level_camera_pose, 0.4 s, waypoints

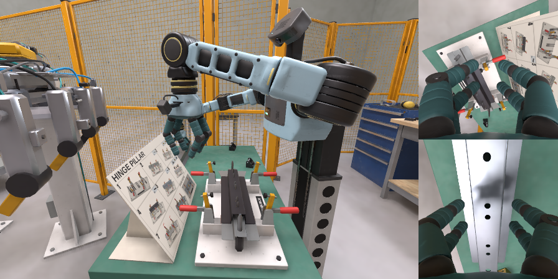R -198 426 1201, 0 100 0, 100 0 -7, 65, tips 19 -40 131, 19 41 131, -19 41 131, -19 -41 131. L -57 159 449, 0 100 0, -91 0 42, 26, tips 19 22 131, 19 -21 131, -19 -21 131, -19 21 131. Base. Camera 487, -1 29 96, 100 2 0
R451607550500600500600500493065t500500500i500500500m500500500r500500500 L486540362500600500409500542026t500500500i500500500m500500500r500500500 B500500500

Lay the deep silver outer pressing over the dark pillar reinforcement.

R450615550500600500600500493064i500500501m500499501r500500501 L486540362500600500409500542027
